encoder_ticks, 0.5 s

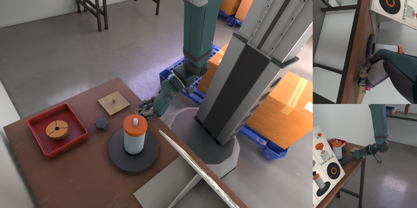R joints -3 93 103 -75 -61, 520 -1 812, 55 -50 -67, 68 73 2, 18, tips 14 21 124, 15 65 125, 6 43 69. Torso joints 881. Camera 749 328 1329, -43 -49 -76, -83 55 12
2018,3103,3222,1199,1357,18,14,21,124,15,65,125,6,43,69,881

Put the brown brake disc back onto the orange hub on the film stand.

2014,3003,3326,1197,1357,4,15,25,123,16,62,124,7,44,65,881
